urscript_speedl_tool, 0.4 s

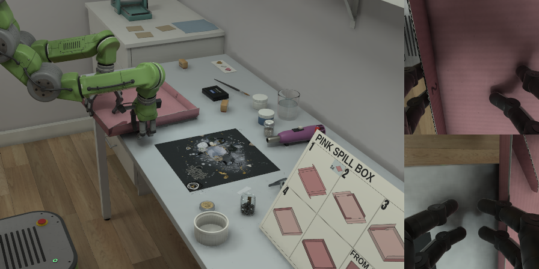R -193 863 1623, -16 92 34, -39 -38 84, 20, tips 18 -22 146, 18 14 145, -18 15 144, -18 -15 144. L -350 882 1821, -9 100 -4, 90 10 42, 96, tips 19 57 146, 18 -55 148, -18 -53 149, -18 30 146. Base. Camera 1651, 1 48 88, 100 -1 0

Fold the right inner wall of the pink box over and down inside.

speedl(in_tool([0.002, 0.068, 0.016, -0.08, 0.00, 0.01]), a=5) # right
rq_move(204) # right
set_thumb([0.000, -0.016, 0.011]) # right
set_index([0.000, 0.057, 0.020]) # right
set_middle([0.000, 0.050, 0.020]) # right
set_ring([0.000, -0.048, 0.020]) # right
speedl(in_tool([0.000, 0.000, 0.000, 0.00, 0.00, 0.00]), a=5) # left
rq_move(91) # left
set_thumb([0.000, 0.000, 0.000]) # left
set_index([0.000, 0.000, 0.000]) # left
set_middle([0.000, 0.000, 0.000]) # left
set_ring([0.000, 0.000, 0.000]) # left
set_base([0.000, 0.000, 0.000])
